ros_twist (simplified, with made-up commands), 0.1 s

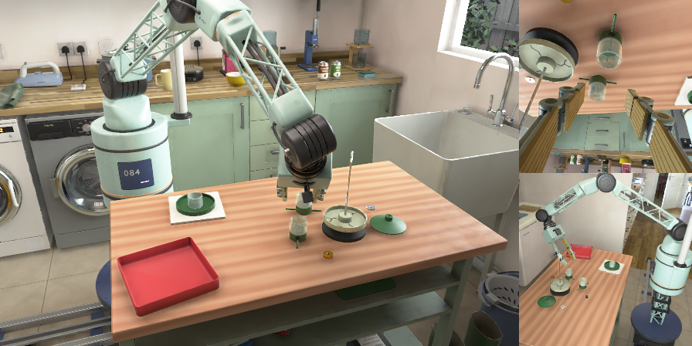R 735 420 151, -63 25 -73, -39 -92 2, 69. Camera 1646 1 703, -85 28 -44, 31 95 0

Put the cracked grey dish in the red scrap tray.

twist: {linear: {x: 0.080, y: 0.221, z: -0.048}, angular: {x: 0.00, y: 0.00, z: 0.00}}
gripper: {position: 0.069}
